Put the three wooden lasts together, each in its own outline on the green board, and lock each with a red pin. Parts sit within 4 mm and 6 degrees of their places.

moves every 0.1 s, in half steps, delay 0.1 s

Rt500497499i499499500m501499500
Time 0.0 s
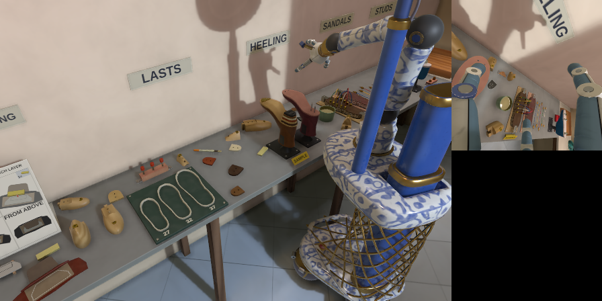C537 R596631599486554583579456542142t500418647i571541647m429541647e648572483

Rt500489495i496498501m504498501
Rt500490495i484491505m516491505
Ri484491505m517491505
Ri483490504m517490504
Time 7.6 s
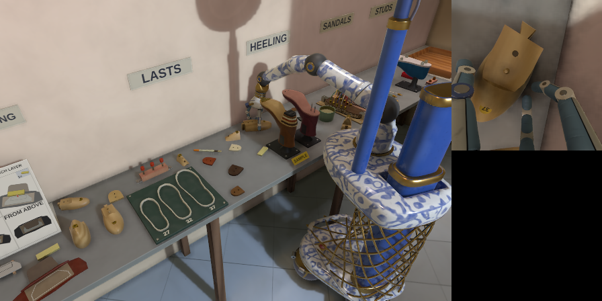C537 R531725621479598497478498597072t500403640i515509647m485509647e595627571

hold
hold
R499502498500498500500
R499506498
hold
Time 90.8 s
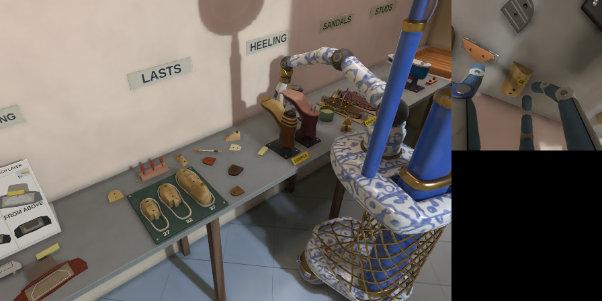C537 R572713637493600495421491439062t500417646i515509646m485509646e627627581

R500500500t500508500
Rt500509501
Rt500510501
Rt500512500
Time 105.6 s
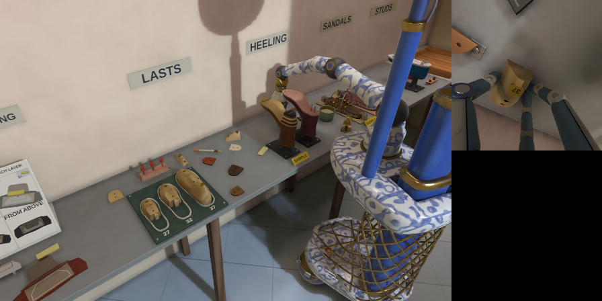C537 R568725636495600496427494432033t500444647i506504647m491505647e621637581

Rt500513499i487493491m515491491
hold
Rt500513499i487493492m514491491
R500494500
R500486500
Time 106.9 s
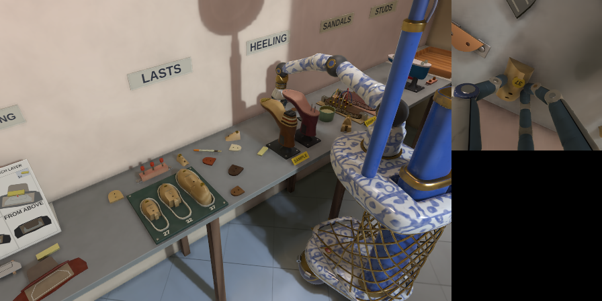C537 R568721636495600496427494432021t500456646i506499647m495500647e621634580

Rt500489500i501505500m498504500
Rt500490500i501505500m498504500
Rt500490500i501505500m498504500
Rt500490499i502503500m498503500
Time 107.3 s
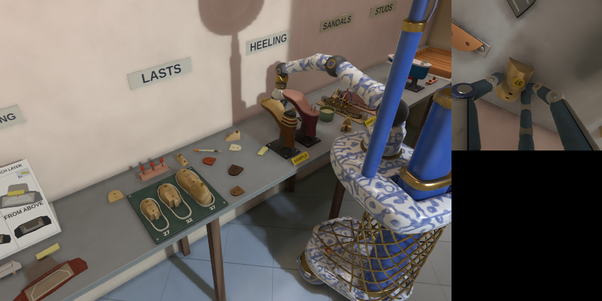C537 R568721636495600496427494432029t500447647i507503648m493503648e621634580

Rt500492500i503502500m497503500
Ri503502500
Rt500497501i503502500m497502500
Rt500499500i503502500m497502500
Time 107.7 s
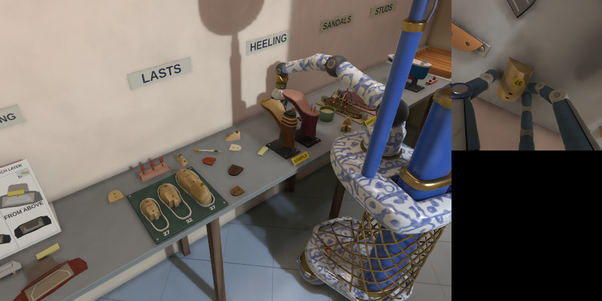C537 R568721636495600496427494432040t500438647i510505648m490506648e621634580

Ri503502500m497502500
Ri503502500m497502500
Ri503502500m497502500
Ri503502500m497502500
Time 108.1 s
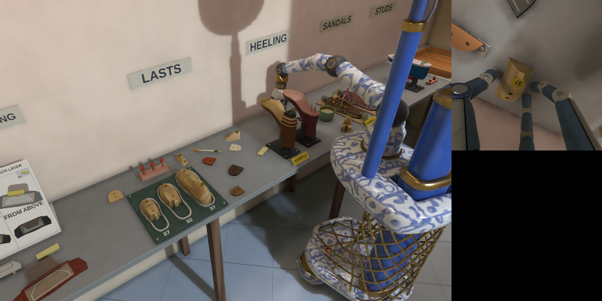C537 R568721636495600496427494432045t500438647i513507648m487508648e621634580

Ri502501499m497502499
R500498500m498501499
R500490500i500500499m500500499
R500482500
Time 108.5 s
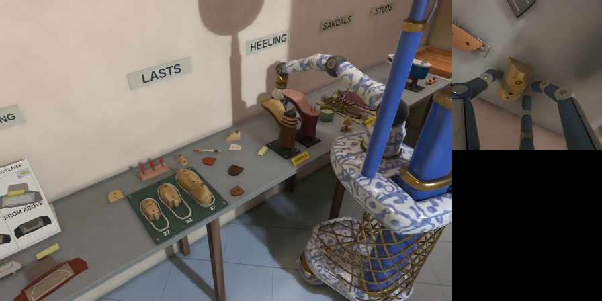C537 R568721636495600496427494432049t500438646i515509647m484509647e621634580

R502484499
hold
R500500500
hold
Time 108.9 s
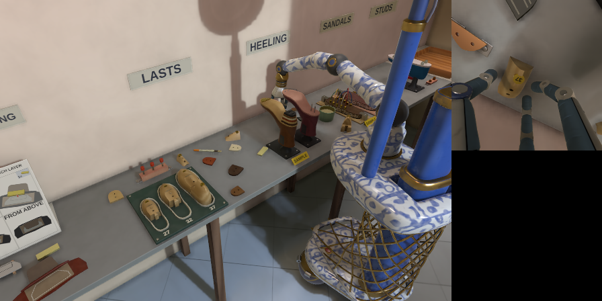C537 R568718636495600496427494432048t500438646i515508646m485509647e622632580

R500498500
R501486497498496504500
R500476496496492505500
R501474497494492506500
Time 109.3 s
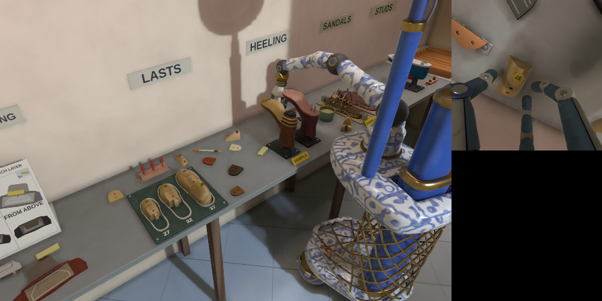C537 R568716636494600495428492431048t500438646i515508646m485509647e622632580

R501476497496494505500
R501486497
hold
hold
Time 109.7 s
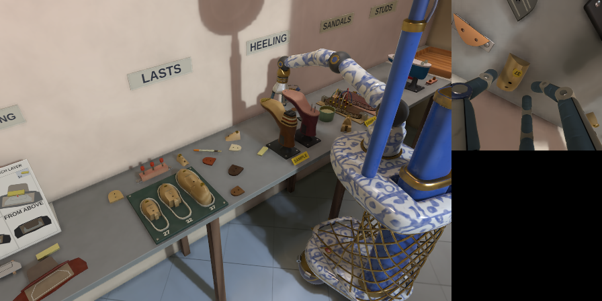C537 R568713635491599492431488428048t500438646i515508646m485509647e624630580

hold
R500512500498500501500
R499524498
R499532498
R500536500
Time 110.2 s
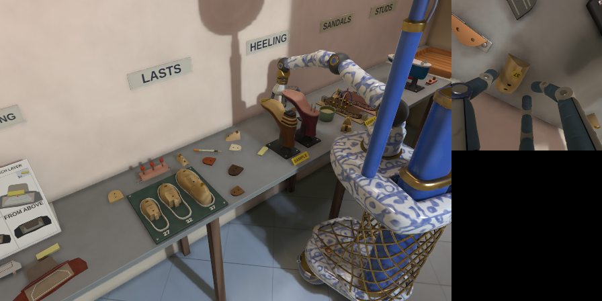C537 R567715635491599491431487429048t500438646i515508646m485509647e624632581

R500534500
R500528500
R500520500
R500512500
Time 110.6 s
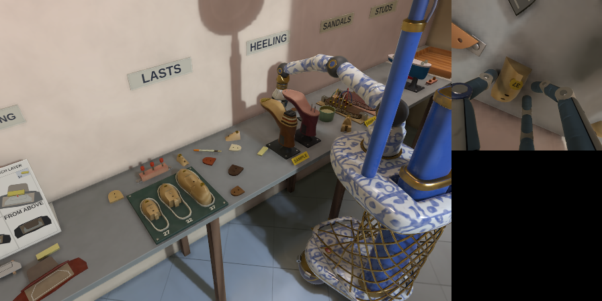C537 R567723635491599491431487429048t500438646i515508646m485509647e623636581

R500506500
hold
hold
hold
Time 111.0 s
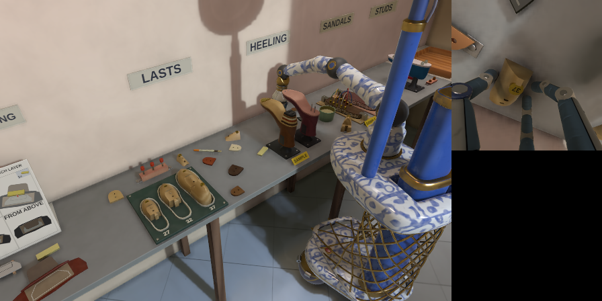C537 R567724635491599491431488429048t500438646i515508646m485509647e623637582

Rt500510500i496498500m505497499
R500500500
Ri496498500m505497500
Rt500499500i496498500m504497500
Ri496498500m504498500
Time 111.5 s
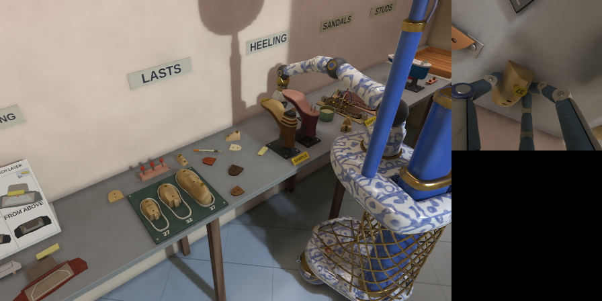C537 R567724635491599491431488429036t500447647i511506646m489506647e623637582

Ri496498500m505497500
Rt500499500i496497500m505497500
Ri496497500m504497500
Rt500502500i498499499m502499499
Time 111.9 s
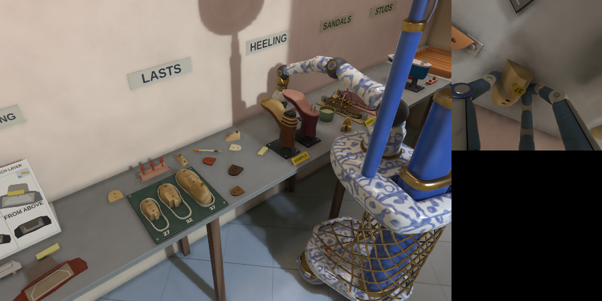C537 R567724635491599491431488429032t500444647i508504647m494504647e623637582

Rt500508500i493496496m507496495
Rt500513499i488494492m513493491
Rt500514499i486492491m515492490
Ri486493491
Rt500513499
Rm514491491
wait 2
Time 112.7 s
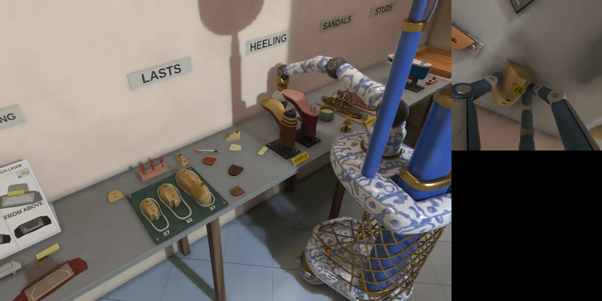C537 R567724635491599491431488429027t500447646i506503646m495504647e623637582

R500494500
R500488500
R500482500t500512499i485492491m515491490
R500480500t500511499
R500486500t500508499i486494493m514494492
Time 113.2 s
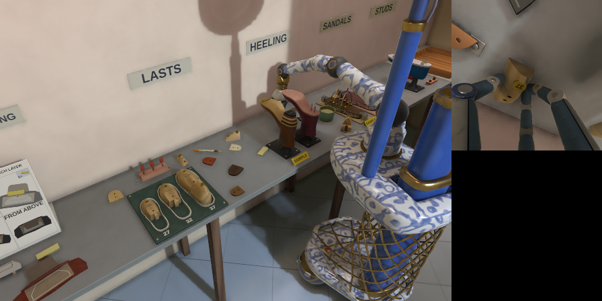C537 R567722635491599491431488429023t500453646i506501646m495501646e623636581

Rt500502500i489498496m511497496
Rt500501500m512498496
Ri488498496
Rt500489500i501505500m499505500
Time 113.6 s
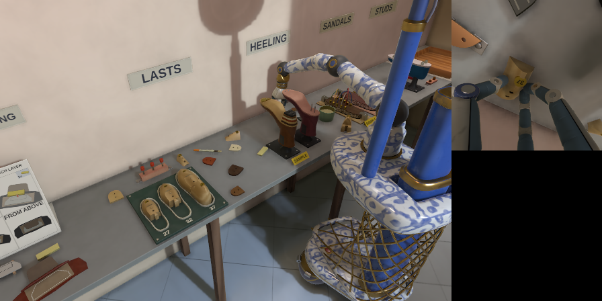C537 R567720635491599491431488429020t500457646i506499647m495498647e623635581

Rt500490500i501505500m499505500
Rt500490500i501505500m499505500
Rt500491500i502504500m498503500
Rt500494500i502503500m497502500
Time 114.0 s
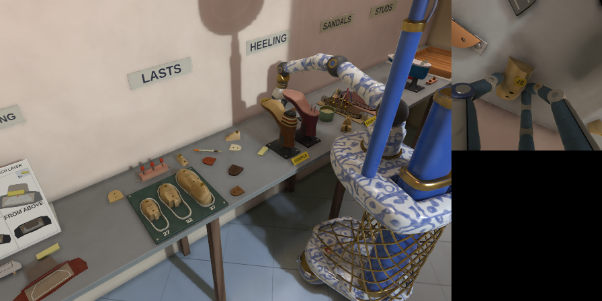C537 R567720635491599491431488429030t500447646i508504648m493504648e623635581

Rt500495500i503502500m497502500
Ri503502500m497502500
Ri503502500m497502500
Ri503502500m497502500
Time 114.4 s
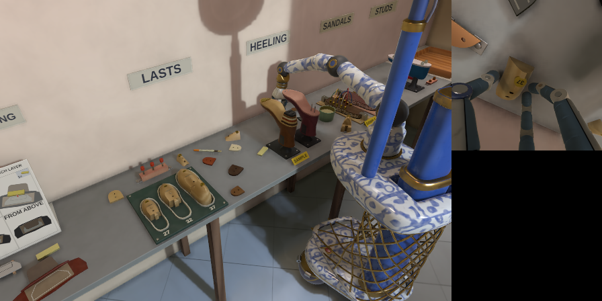C537 R567720635491599491431488429039t500441646i511506647m491505648e623635581

Ri503502500m497502500
Ri503502500m497502500
Rm497502500
Rm497502500
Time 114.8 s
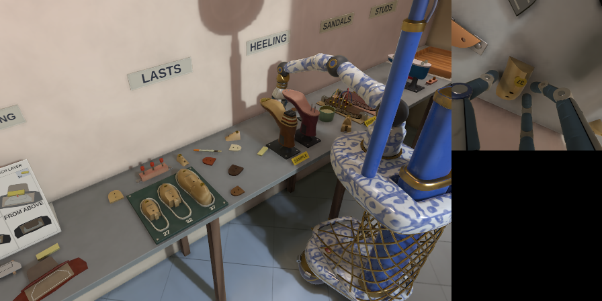C537 R567720635491599491431488429044t500440646i514508647m487507648e623635581

R500498500i500500499m498501499
R500490500m499500499
R500482500
R502486499
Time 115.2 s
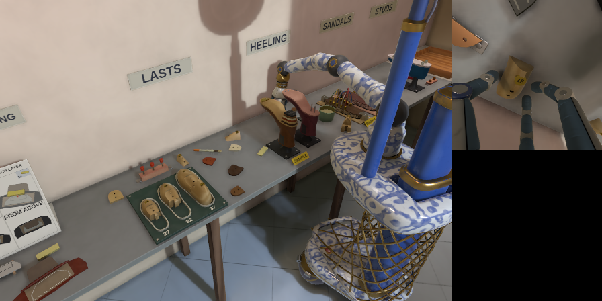C537 R567719635491599491431488429046t500440646i514509646m485509647e623634581

R502494499
R500498500
hold
R500498500
R500490500
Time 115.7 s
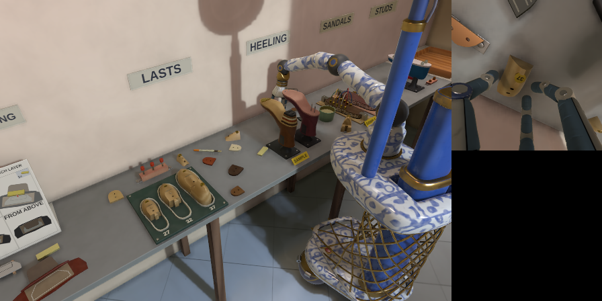C537 R567718635491599491431488429046t500440646i514508646m485508647e624633581

R500482500
R500486500
hold
hold
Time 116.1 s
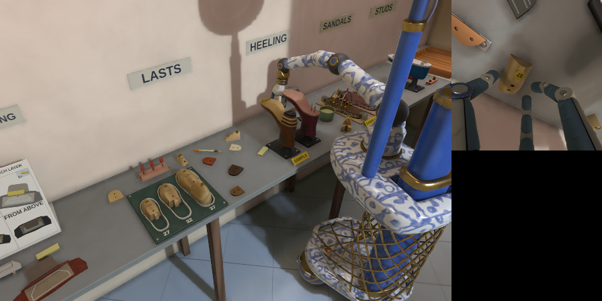C537 R567715635491599491431488429046t500440646i514509646m485508647e624632581

hold
Rt500499501i503502502m497502502
Rt500496501i517509505m484509505
Rt500485501i532518505m467519505
Rt500484501i545526501m455526500
Rt500484500i541524496
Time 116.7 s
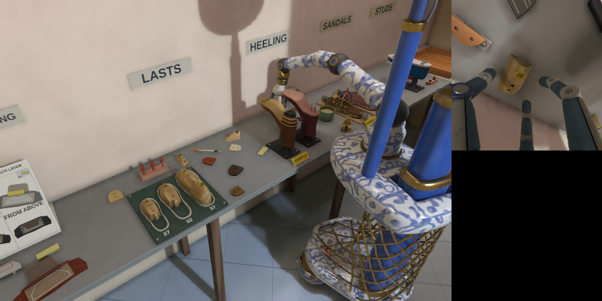C537 R567715635491599491431488429084t500431647i535520652m464520652e624632581

Ri529517494m473516494
Rt500495499m485509495
Rm491505497
hold
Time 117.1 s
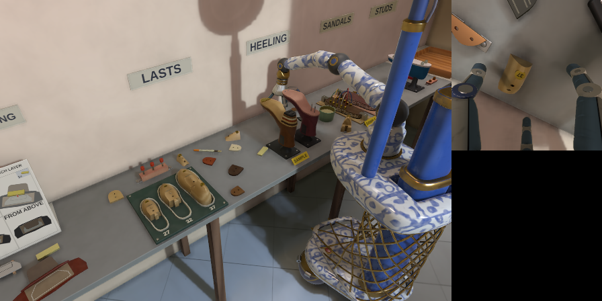C537 R567715635491599491431488429142t500419647i570540647m431540647e624632581

hold
R502486499501508497500t500510500i495497500m506497500
R503470501500520493500t500513500i490494500m511494500
R505462501503530489500i490494500m511494500
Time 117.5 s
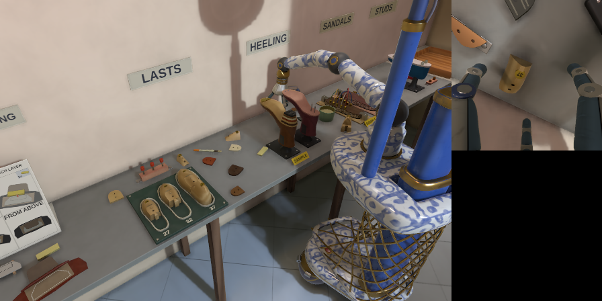C537 R568713635492599492428489432139t500423647i568539647m432539647e624631580

R506460503505538488500t500508500i491495500m510494500
R513456506506546487500t500506500i490495500m510494500
R518456508508554486500t500505500i490494500m510494500
R518456508512560484500t500505500i490494500m510494500
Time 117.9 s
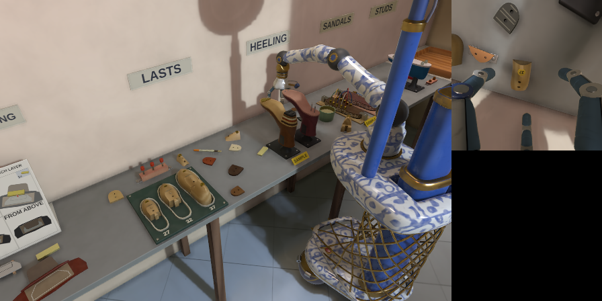C537 R570704637500600497410498457112t500435647i555532647m446531647e621625578

R520458511514562485500t500506500i490494500m510494500
R523462512515562487500t500507500i490494500m510494500
R526466513516564488500t500508500i490494500m510494498
R526468513519564489500t500509500i490494496m510494494
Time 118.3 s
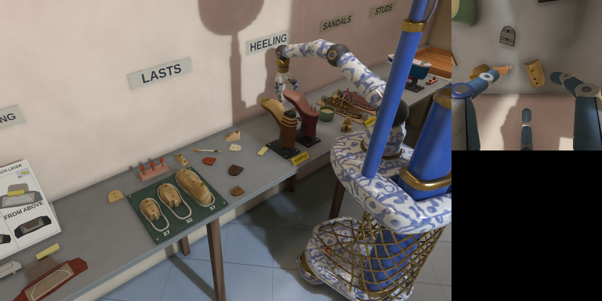C537 R575696639511599505401510504089t500442647i544525647m457524647e619619574

R528468512522562490500t500509499i490494491m511494490e493480488
R528468512523562491500t500509499i493496492m505497494
R529468513524562493500t500509497i496498494m504498495
R528464512527560494500t500511493i498499497
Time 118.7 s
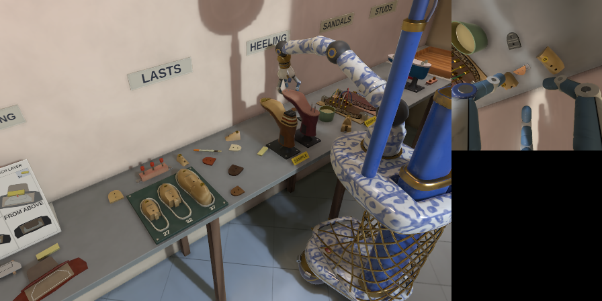C537 R582689642522597513415512551064t500453646i532518639m468518638e617615571

R525460511527560494500t500510493i498499498m502499498
R515452510530560496500t500506501i492495496m507496497
R498450504530556496500t500499501i500500499m500501500
R467474487522542499500t500501496
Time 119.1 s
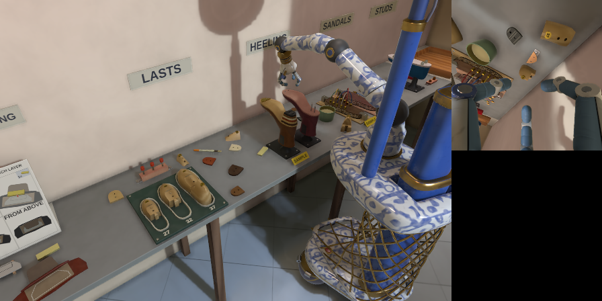C537 R586679645532592521447500585050t500464642i527516635m473516635e614612567

R442510476515526498500t500505496i497498499m503498499
R451558480t500501497i502501501m498501500
R472594488502502499500t500500498
R491600496
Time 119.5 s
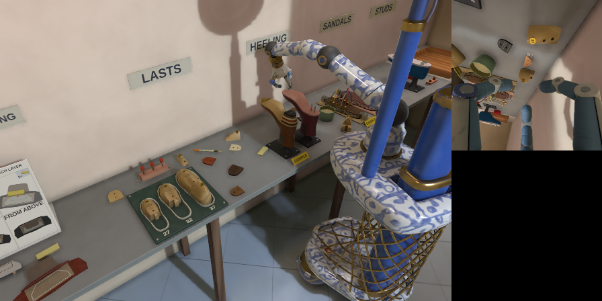C537 R577685641538590523462492592049t500466638i528516636m472516635e606618564

R499592498
R502576499
R502562499
R500546500
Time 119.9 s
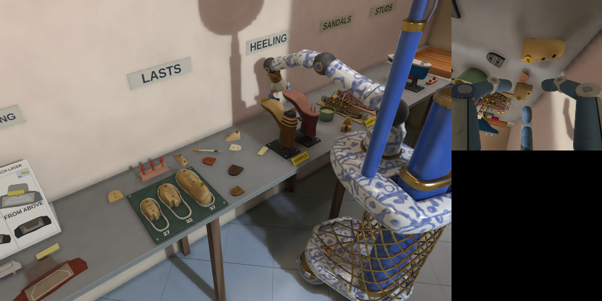C537 R576704640538590523462492592053t500465636i530517636m470517636e603625566

R500536500
R500518500
hold
hold
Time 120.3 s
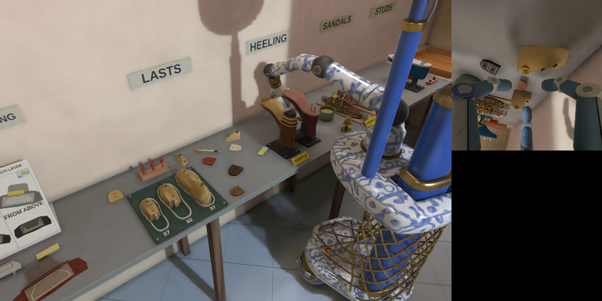C537 R576710640537590523462492592054t500465636i530517636m470517636e602629567

hold
R500500500
R500506500501500502500
R500514500
R500520500
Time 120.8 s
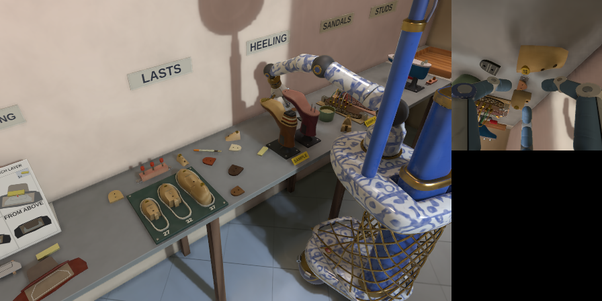C537 R576711640537590524462491592054t500465636i530517636m470517636e602629567

R500522500
R500520500
R500514500
R500508500
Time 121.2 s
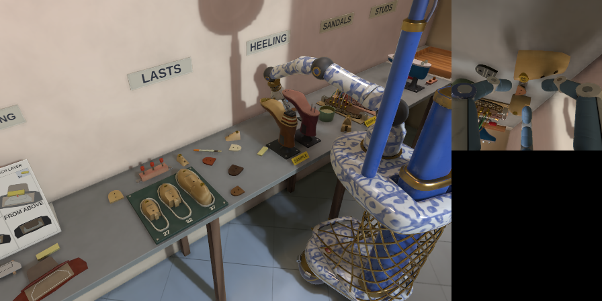C537 R576716640537590524462491592054t500465636i530517636m470517636e602631567

hold
hold
hold
R500502500
R500506500
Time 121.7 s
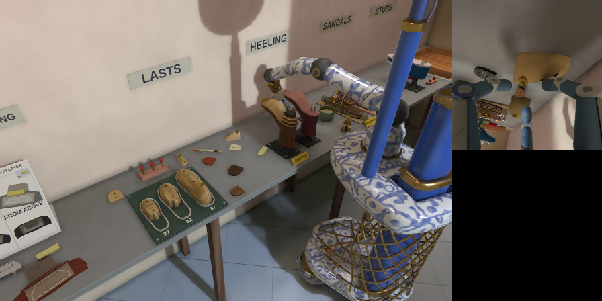C537 R576717640537590524462491592054t500465636i530517636m470517636e602632567

R502508499500502500500
R502506499
R500504500
R500506500
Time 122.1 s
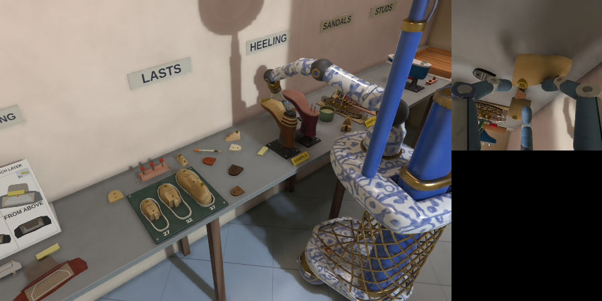C537 R576718640537590523463491592053t500465636i530517636m470517636e602633567

R500500500
hold
hold
hold
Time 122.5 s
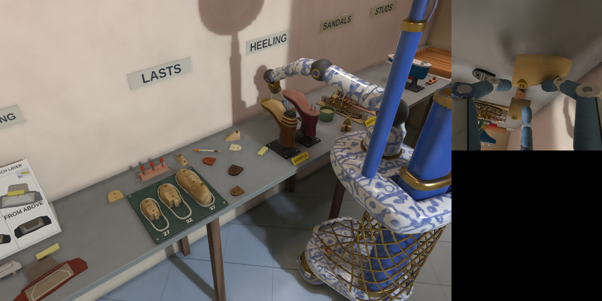C537 R576718640537590523463491592053t500465636i530517636m470517636e602633568

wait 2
Rt500503498i498499497m503498497
Rt500506496i497498496m504497496
Ri496498497m504498497
Rt500503498i501500500
Rt500500501i497498499m502499499
Rt500504500i491494496m507496497
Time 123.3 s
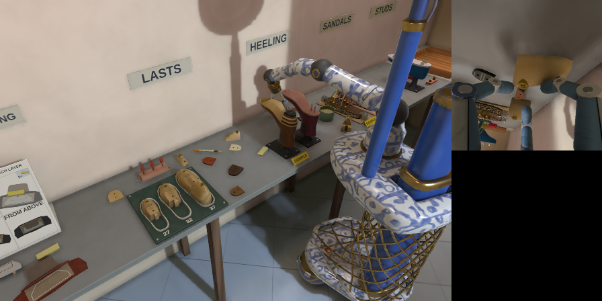C537 R576718640537590523463491592046t500469633i527517633m474515632e602633568

Rt500509498i486491493m512493494
Rt500510497
Rt500510494i486491492m511494495
Rt500495500i508504504m491505505
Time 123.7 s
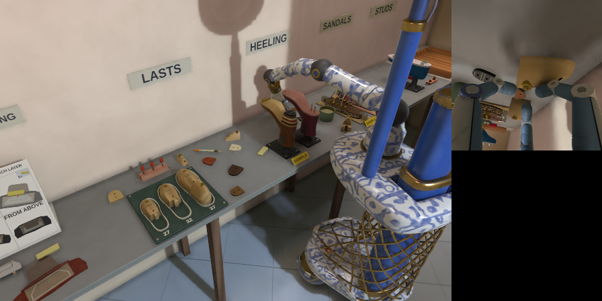C537 R576718640537590523463491592026t500475632i517510629m483510628e602633568

hold
Rt500493503
hold
Ri505503502
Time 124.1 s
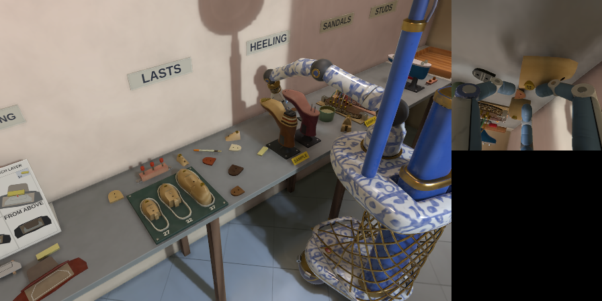C537 R576718640537590523463491592038t500471632i521513631m477514632e602633568

R500500500i505503503
Ri506502503
Ri506502503
hold
R500504500
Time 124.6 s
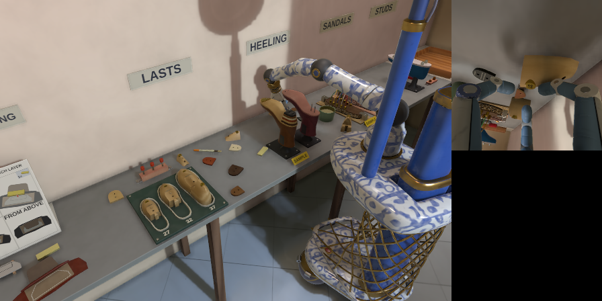C537 R576718640537590523463491592042t500471633i524515632m475515633e602633567

Ri505501503
Ri506501503
hold
hold
Ri506501504
Ri507501504
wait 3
R500500500500500500500
Ri508501504
hold
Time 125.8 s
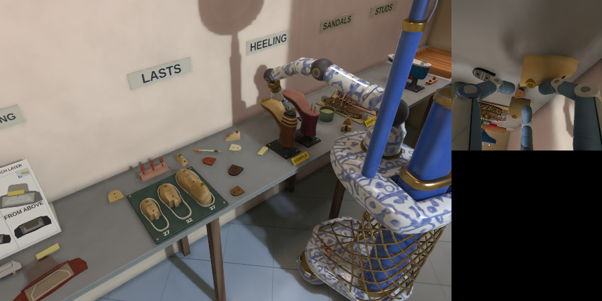C537 R576717641536590524463491592042t500471633i526515633m475515633e602632567

hold
Rt500499500i507502503
Rt500495503i513505507m494503504
Rt500494504i514506508m494503505
Ri515507508m495503504
Rt500498501i515507507
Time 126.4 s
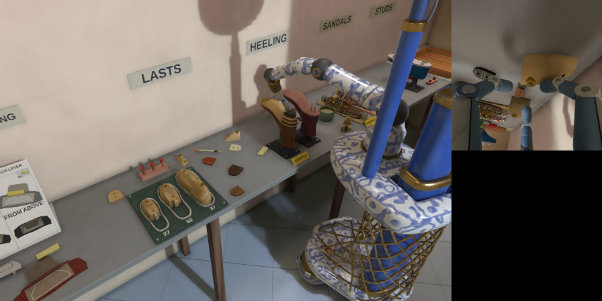C537 R576716641536590524463490592051t500466636i528516635m470517637e602632567

Ri515506506
Ri515506506
Ri515505505
Ri515504505
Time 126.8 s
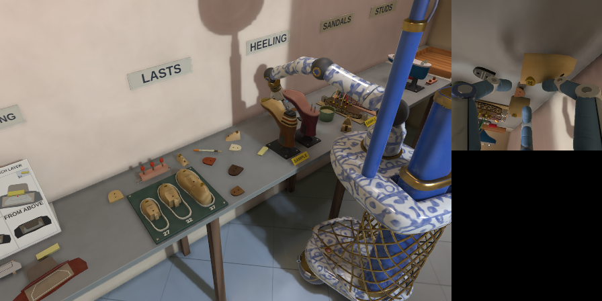C537 R576716641535590524463490592055t500465636i530519638m469518637e602631567

Rt500499501
Ri514503504
Ri513501503
R503504501i506498501
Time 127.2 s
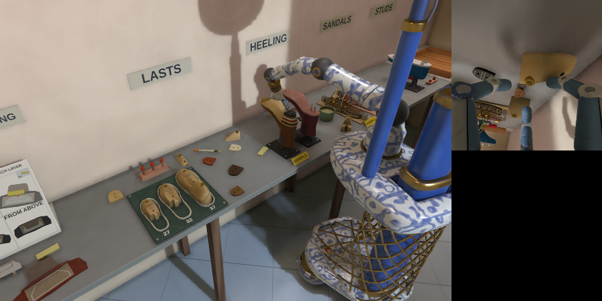C537 R576717641535590524463490592061t500464637i537522640m469518637e602631567

R502496499i504498500
R502490499i502497500
R502486499i499497499
R502488499499500498500i493498498
